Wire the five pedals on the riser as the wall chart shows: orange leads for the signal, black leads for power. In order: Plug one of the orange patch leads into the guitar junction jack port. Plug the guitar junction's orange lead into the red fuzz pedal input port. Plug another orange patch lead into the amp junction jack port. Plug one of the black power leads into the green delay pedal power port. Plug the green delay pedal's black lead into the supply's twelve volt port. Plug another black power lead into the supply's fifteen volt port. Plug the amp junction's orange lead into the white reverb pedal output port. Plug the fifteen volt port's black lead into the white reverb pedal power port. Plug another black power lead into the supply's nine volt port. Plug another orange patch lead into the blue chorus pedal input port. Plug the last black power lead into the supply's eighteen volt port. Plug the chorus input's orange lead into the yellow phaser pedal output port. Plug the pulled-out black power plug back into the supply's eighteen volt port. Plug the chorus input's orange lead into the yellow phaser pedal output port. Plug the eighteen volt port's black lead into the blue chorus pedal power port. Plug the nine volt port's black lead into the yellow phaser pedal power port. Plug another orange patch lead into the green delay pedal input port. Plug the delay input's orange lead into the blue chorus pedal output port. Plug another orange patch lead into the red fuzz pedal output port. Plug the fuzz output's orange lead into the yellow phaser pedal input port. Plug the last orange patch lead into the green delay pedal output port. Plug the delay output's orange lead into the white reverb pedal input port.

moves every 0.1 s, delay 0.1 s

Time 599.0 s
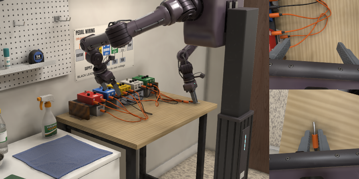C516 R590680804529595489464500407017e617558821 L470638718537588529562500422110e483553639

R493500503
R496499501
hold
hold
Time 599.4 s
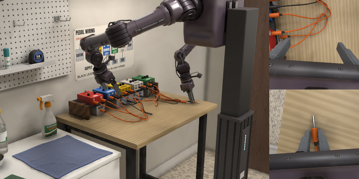C516 R586680805529595489464500407017e616559821 L470638718537588529562500422110e483553639

R501500500
hold
R500500500
R498499500
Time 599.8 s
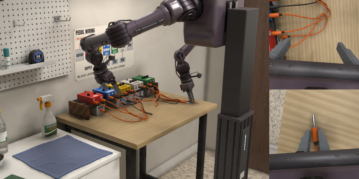C516 R586680805529595489464500407017e615559821 L471638718537588529562500422110e483553639

R498499500500500500483
R499499500
hold
hold
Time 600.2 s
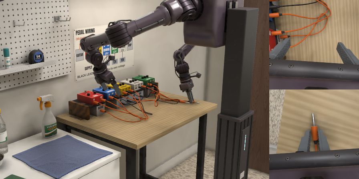C516 R586680805529595489464500407017e615559821 L470638718537588529562500422110e483553639

hold
hold
hold
hold
R501494500500501501500
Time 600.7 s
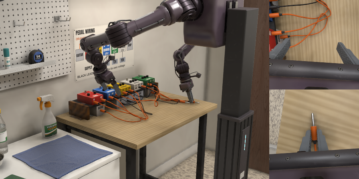C516 R586680805529595489464500407013e615559821 L470638718537588529562500422110e483553639

R500488500500504500500
R498479501500512499500
R495470501500521499500
R492467502499531499500
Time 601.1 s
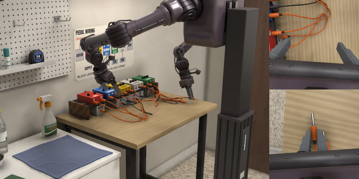C516 R584671806527595484448500415013e620555823 L470638718537588529562500422110e483553639

R489469502498539498500
R486474504498543498500
R484478505498545499500
R482481507498545500500
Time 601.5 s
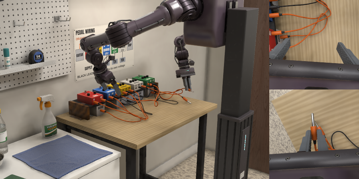C516 R578659807513594468407500463013e629551824 L470638718537588529562500422110e483553639

R480484508499545500500e519493499
R479486509499545500500e517494499
R478488510500545500500e516496498 L501499499
R477490512500545500500
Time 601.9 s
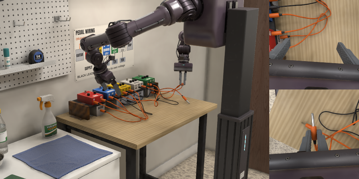C516 R568653812489593466405500532013e638548823 L471638718537588529562500422110e483553639

R477490513500545500500
R478491513500545500500
R477492514500545501500
R478494515500545500500
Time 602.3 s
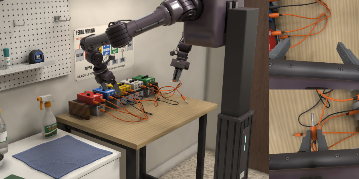C516 R557649818469593481448500585013e644548821 L471638718537588529562500422110e483553639

R479496515500545500500
R479498515500545500500
R479501515500545500500e485512501
R480507515500544500500e477516501
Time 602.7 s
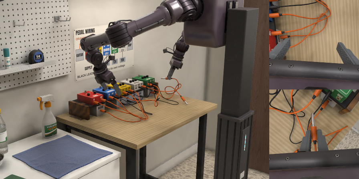C516 R548648825464593505515501599013e641551821 L471638718537588529562500422110e483553639

R480512515501541500500
R484518513501532500500
R487520510500522500500
R492516506500512500500
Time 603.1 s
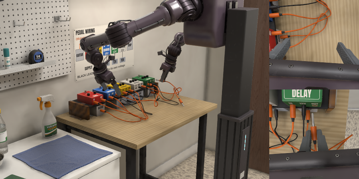C516 R540656831471593522560500580013e630560820 L470638718537588529562500422110e483553639

R496510503
R500504501500501501500
hold
R501499500
